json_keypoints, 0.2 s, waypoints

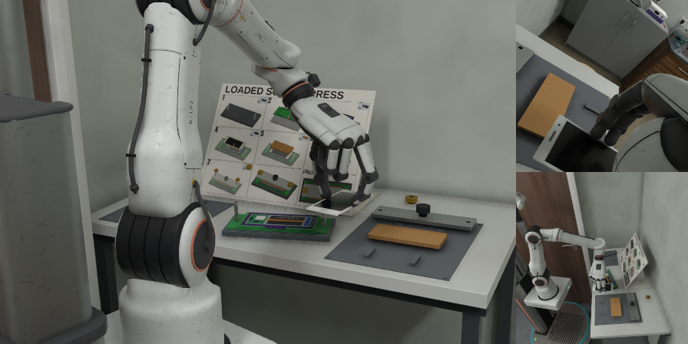R 526 32 114, -1 -2 -100, 9 -100 2, 47, tips 20 34 176, 34 100 178, 9 104 178, -14 60 80, -31 59 72. Base. Camera -497 -710 519, 70 66 -27, 68 -73 -3
{"arm": {"points": [526.9, 34.0, 233.9, 523.1, 65.5, 113.4, 528.9, -1.3, 114.4], "thumb": [19.8, 33.9, 176.4], "index": [33.7, 100.1, 178.2], "middle": [8.6, 104.3, 177.8], "ring": [-14.5, 60.0, 79.6], "little": [-31.0, 59.2, 72.2]}, "base": [0.0, 0.0, 0.000]}

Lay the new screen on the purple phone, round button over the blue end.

{"arm": {"points": [525.0, 45.2, 234.9, 519.0, 69.4, 114.6, 531.6, 18.4, 115.2], "thumb": [22.0, 46.6, 173.8], "index": [32.9, 92.3, 176.6], "middle": [8.2, 98.2, 176.1], "ring": [-14.8, 60.4, 79.2], "little": [-30.1, 58.9, 72.9]}}
